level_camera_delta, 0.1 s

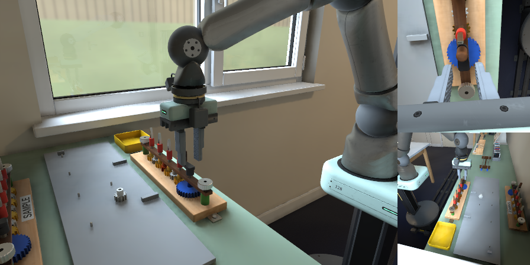R -19 241 533, 0 100 -1, 83 0 55, 30. Camera 1143, 0 33 94, 100 0 0

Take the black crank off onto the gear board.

R500522500
